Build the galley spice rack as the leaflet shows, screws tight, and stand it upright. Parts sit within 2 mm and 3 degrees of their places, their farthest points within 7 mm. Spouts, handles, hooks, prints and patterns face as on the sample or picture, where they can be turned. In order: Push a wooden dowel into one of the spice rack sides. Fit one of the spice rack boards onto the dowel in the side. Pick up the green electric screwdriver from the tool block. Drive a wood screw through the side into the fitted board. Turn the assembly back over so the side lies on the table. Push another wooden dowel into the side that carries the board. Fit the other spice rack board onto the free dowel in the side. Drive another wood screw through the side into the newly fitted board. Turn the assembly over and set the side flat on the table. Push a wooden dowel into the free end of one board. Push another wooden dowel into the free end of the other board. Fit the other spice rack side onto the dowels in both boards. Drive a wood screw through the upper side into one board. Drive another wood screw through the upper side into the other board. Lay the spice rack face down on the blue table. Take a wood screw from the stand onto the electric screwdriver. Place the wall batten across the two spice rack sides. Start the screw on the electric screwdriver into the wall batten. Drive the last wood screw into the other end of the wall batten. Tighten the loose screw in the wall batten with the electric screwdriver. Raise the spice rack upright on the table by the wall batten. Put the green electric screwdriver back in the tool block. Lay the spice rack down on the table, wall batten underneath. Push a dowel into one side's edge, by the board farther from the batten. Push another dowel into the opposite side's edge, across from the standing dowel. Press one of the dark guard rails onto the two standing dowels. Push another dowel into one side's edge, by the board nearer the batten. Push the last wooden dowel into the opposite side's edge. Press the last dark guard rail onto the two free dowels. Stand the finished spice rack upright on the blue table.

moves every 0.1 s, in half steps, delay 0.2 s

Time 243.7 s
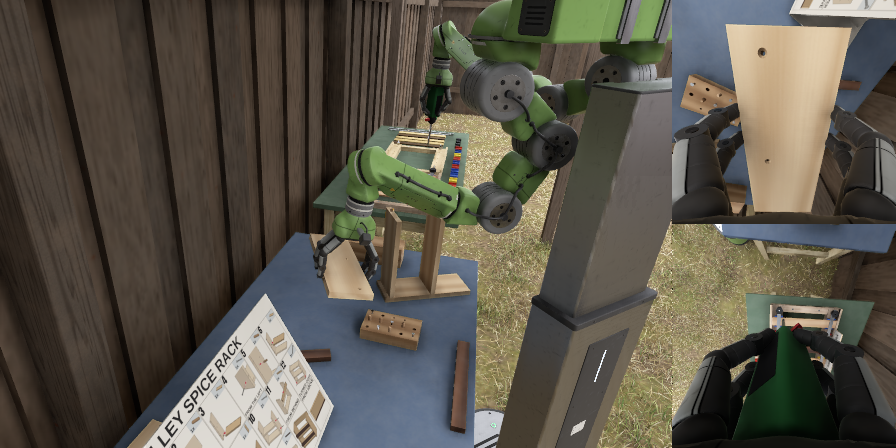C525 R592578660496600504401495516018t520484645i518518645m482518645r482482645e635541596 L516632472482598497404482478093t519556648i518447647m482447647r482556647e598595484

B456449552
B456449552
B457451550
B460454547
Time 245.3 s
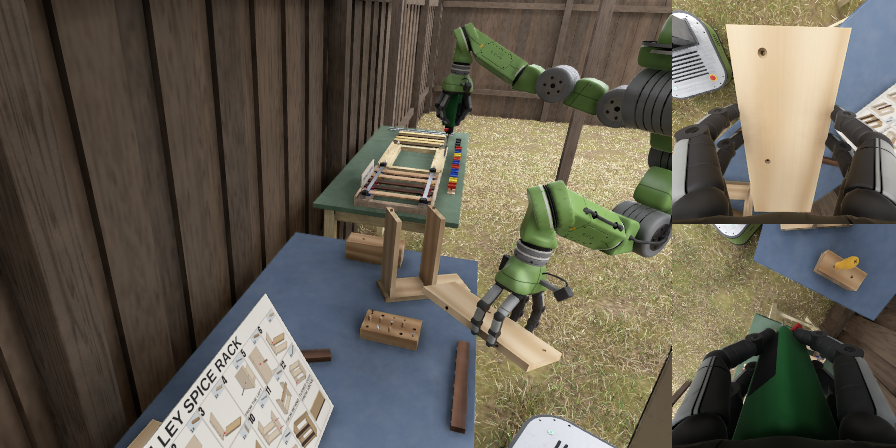C525 R600579628495600503402496483018t520484645i518518645m482518645r482482645e662540581 L589632425484598491417482448093t519556648i518447647m482447647r482556647e666595463

hold
hold
hold
L490498503504508500500
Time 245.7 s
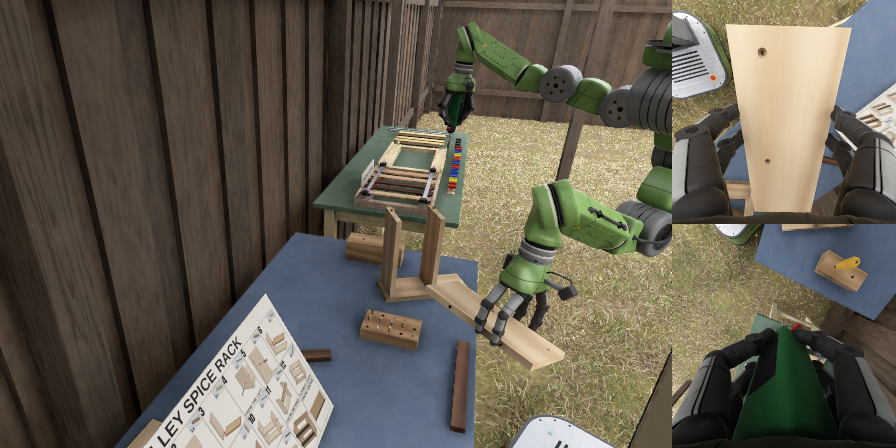C525 R602578628495600502402495483018t520484645i518518645m482518645r482482645e662540581 L591632425483598491417481448093t519556648i518447647m482447647r482556647e666595463

L480496506508518499500
L467496513512528497500
L457496519514534497500
L444498530514544497500
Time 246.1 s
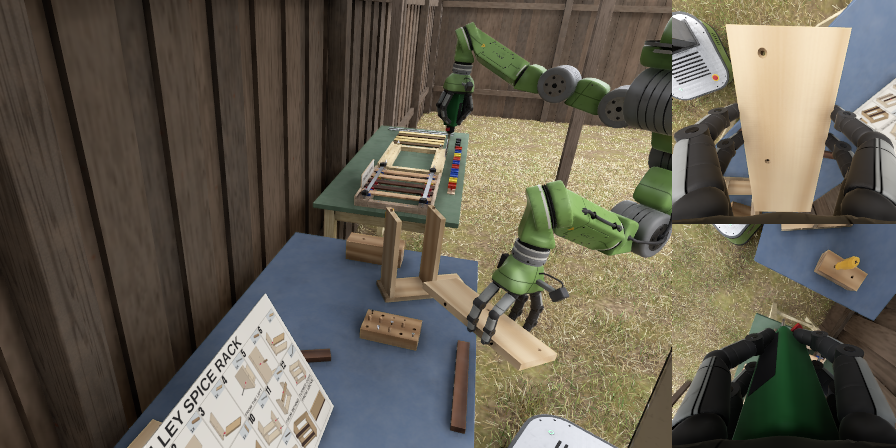C525 R601578628495600502402495483018t520484645i518518645m482518645r482482645e662540581 L587632426484599496412484454093t519556648i518447647m482447647r482556647e664595462

L435500541514550497500
L430500554512554497500
L431498563510556497500
L438496577506556498500
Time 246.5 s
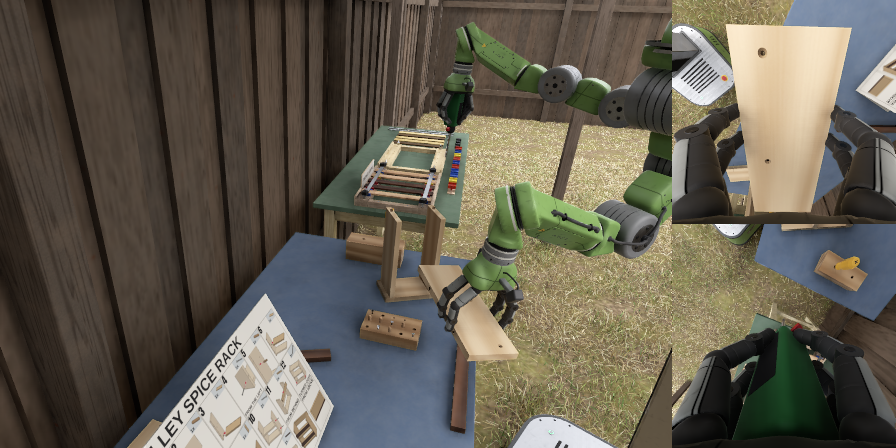C525 R601578628495600503402495483018t520484645i518518645m482518645r482482645e662540581 L576633433488599508403490480093t519556648i518447647m482447647r482556647e652593456

L444492587502556500500
L455488596498558500500
L466486603496558502500
L476482610496556504500
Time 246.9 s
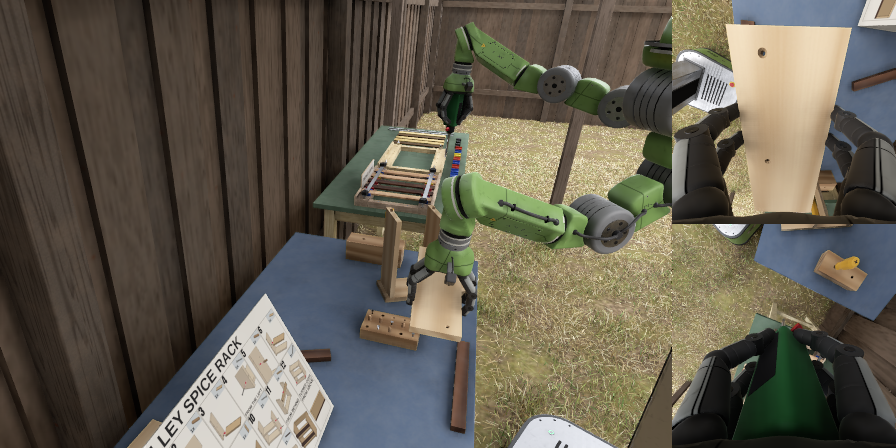C525 R601578628495600503402495483018t520484645i518518645m482518645r482482645e662540581 L561632451497599516403493525093t519556648i518447647m482447647r482556647e639589455

L487478615494556504500
L497472617494556506500
L507470618494556506500
L517466617492554507500
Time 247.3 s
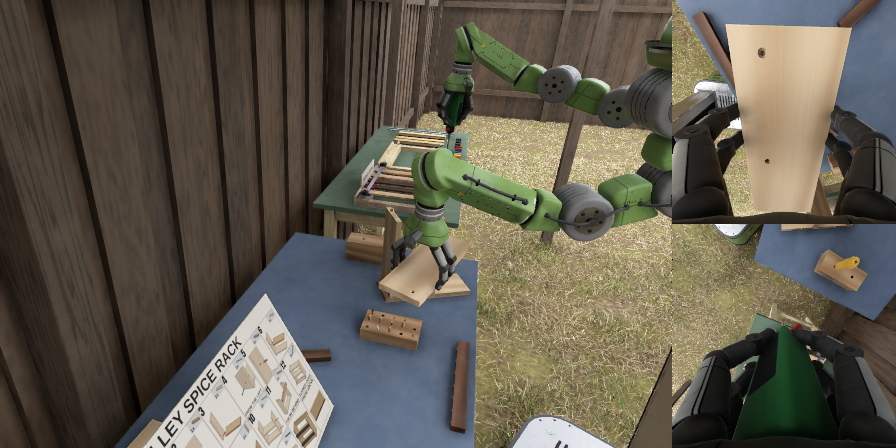C525 R601578628495600503402495483018t520484645i518518645m482518645r482482645e662540581 L556630472501599512419494559093t519556648i518447647m482447647r482556647e631585460

L523464613492552507500t500474499r500453494
L526462600494546504500
L527462586496540502500
L524466572496534500500
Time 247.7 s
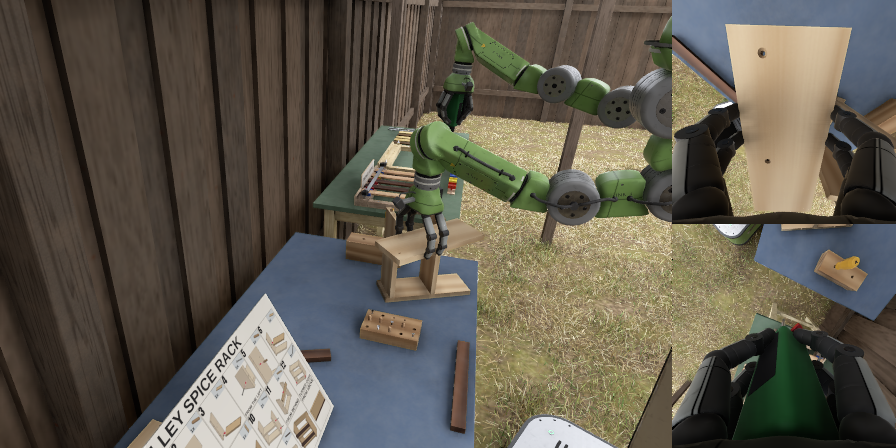C525 R601578628495600503402495483018t520484645i518518645m482518645r482482645e662540581 L559623499500600504453496588093t519556648i518447647m482447647r482556647e630581468

L521472559498528500500
L515476543498522500500
L512482529498514500500
L509488513500508500500
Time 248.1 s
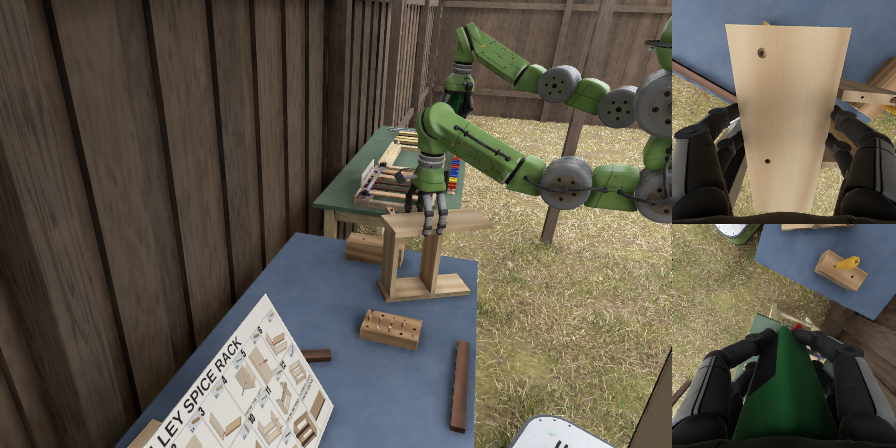C525 R601578628495600502402495483018t520484645i518518645m482518645r482482645e662540581 L563617514499600501475499597093t519556648i518447647m482447647r482556647e629576475

hold
L502496498
hold
L502498498500498498500
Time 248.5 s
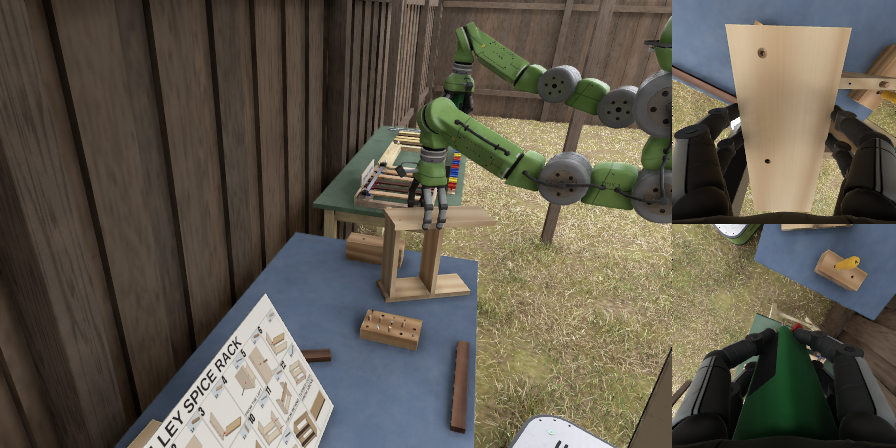C525 R601578628495600502402495483018t520484645i518518645m482518645r482482645e662540581 L564615517499600500480500598093t519556648i518447647m482447647r482556647e628574477

hold
hold
L504496498
hold
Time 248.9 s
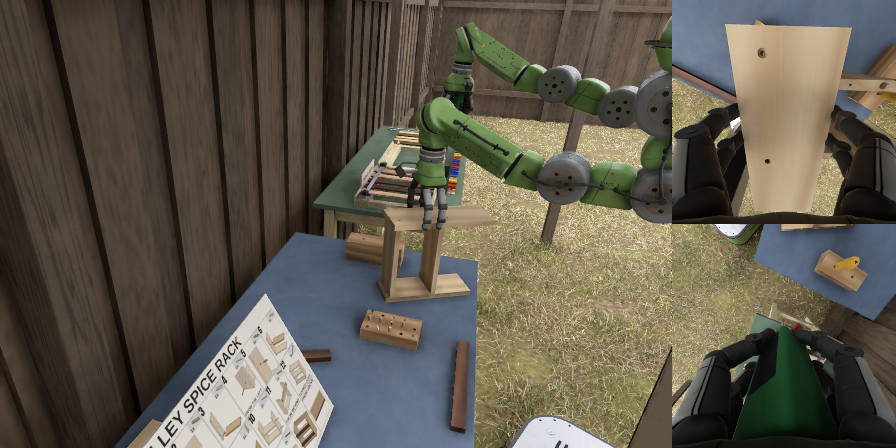C525 R601578628495600502402495483018t520484645i518518645m482518645r482482645e662540581 L564616517500600500479500598093t519556648i518447647m482447647r482556647e628574477

L504496506
L505496518
L506496530
L507498540
L506498546
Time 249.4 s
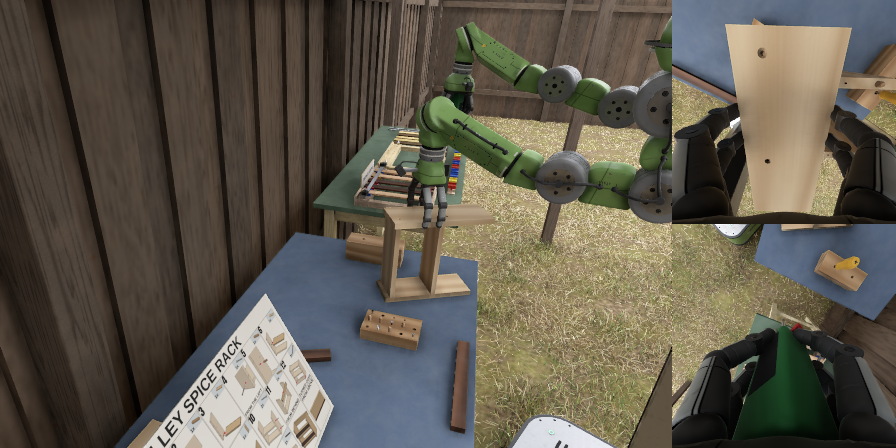C525 R601578628495600503402495483018t520484645i518518645m482518645r482482645e662540581 L564615519500600500479500598093t519556648i518447647m482447647r482556647e628573478

L506498546
L508496546500500498500
L510498545
L507500544
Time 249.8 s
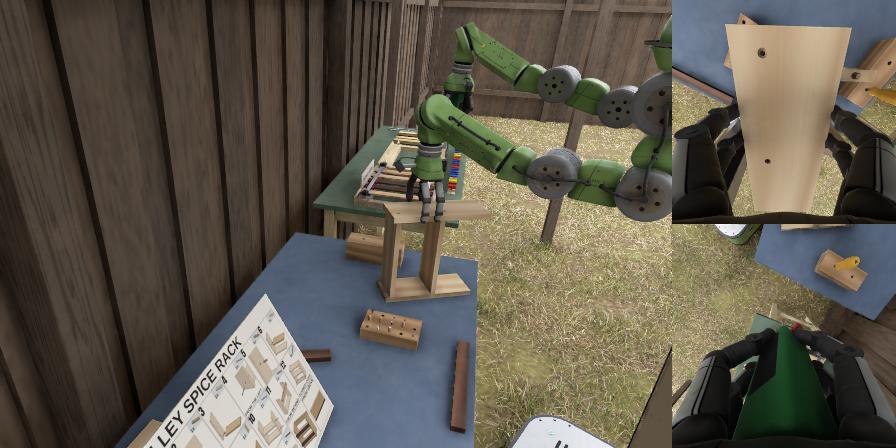C525 R601578628495600502402495483018t520484645i518518645m482518645r482482645e662540581 L565616529500600499479501598093t519556648i518447647m482447647r482556647e625573483

L507500544
L505500544
L505504540
L506508530
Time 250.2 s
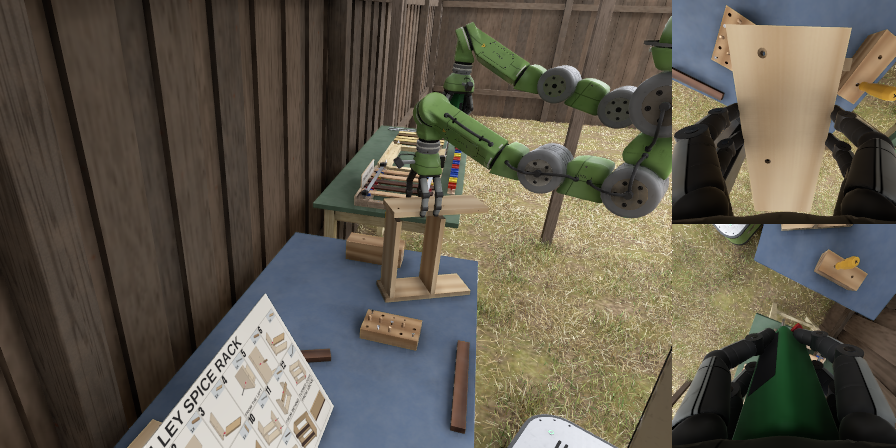C525 R601578628495600503402495483018t520484645i518518645m482518645r482482645e662540581 L566616539501600499479501598093t519556648i518447647m482447647r482556647e623572489

L505514518
L505516508
L504514500
L504508498
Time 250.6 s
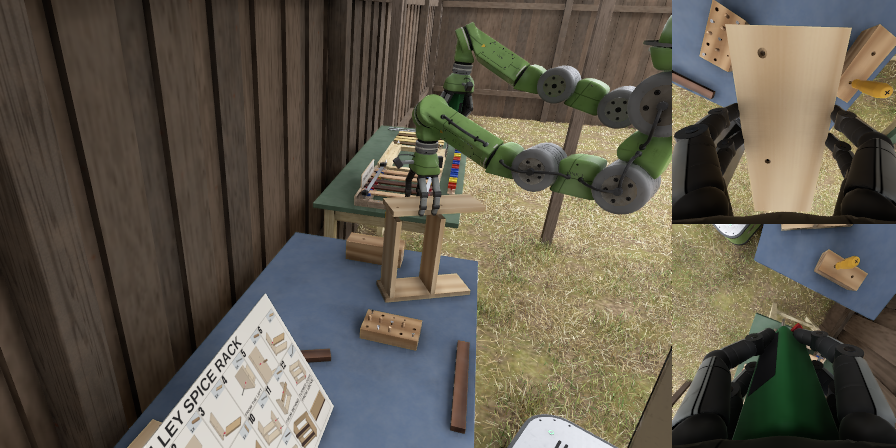C525 R601578629495600502402495483018t520484645i518518645m482518645r482482645e662540581 L566619545501600499479501598093t519556648i518447647m482447647r482556647e621573493

L506502498
hold
L506498496
L502498494
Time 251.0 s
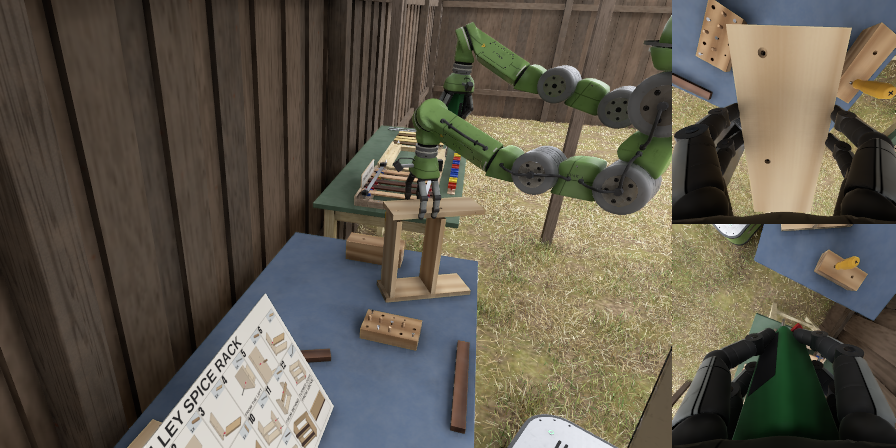C525 R601578628495600502402495483018t520484645i518518645m482518645r482482645e662540581 L567621545501600499479501598093t519556647i518447647m482447647r482556647e622575493

L500500494
L498500496
L498500500
L498500502
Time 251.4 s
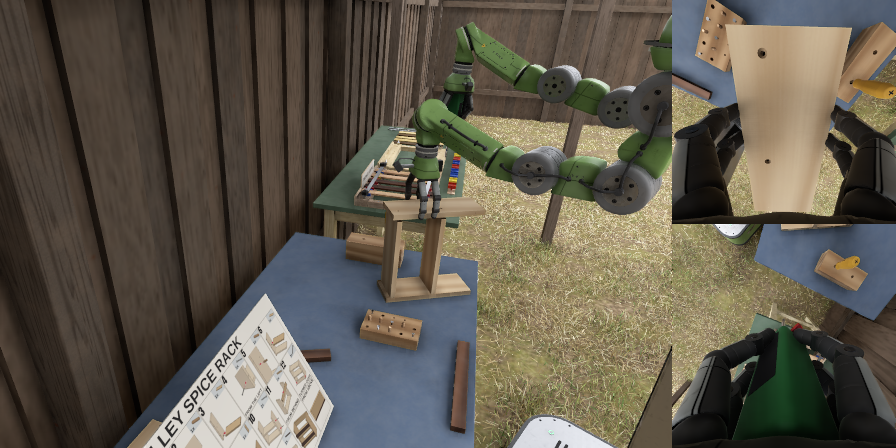C525 R601578629495600502402495483018t520484645i518518645m482518645r482482645e662540581 L567621545501600500480501598093t519556647i518447647m482447647r482556647e622575492

L502500502
L504502500
L504504498
L502506496
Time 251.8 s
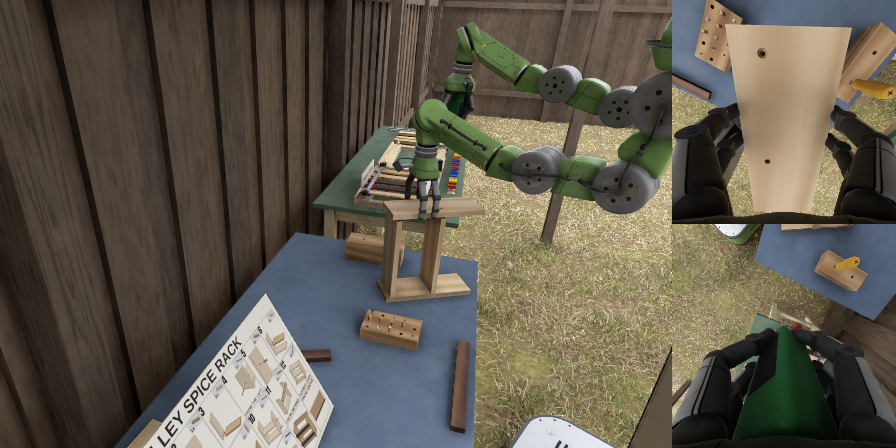C525 R601578628495600502402495483018t520484645i518518645m482518645r482482645e662540581 L567622545501600499479501598093t519556647i518447647m482447647r482556647e621575493

L502508496
L502508496
hold
hold
